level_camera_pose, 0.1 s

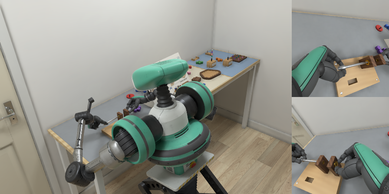R -168 894 1404, -59 58 -56, -69 0 73, 3, tips 15 34 124, 16 60 125, 6 43 75, -10 40 66, -22 39 59. L -306 894 1273, 71 63 32, 64 -38 -67, 3, tips 16 -34 124, 16 -59 125, 7 -45 63, -10 -43 56, -22 -42 51. Base. Camera 1773, -3 50 87, 100 6 0
R458724601441558444431500573003t500500500i500500500m500500500r500500500l500500500 L423723568571563532564462433003t500500500i500500500m500500500r500500500l500500500 B500500500

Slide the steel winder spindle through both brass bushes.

R458723601441558444431500573003i500501500r500500499l501500499 L424723569571563532564462433000t501485495i502515494r500501501
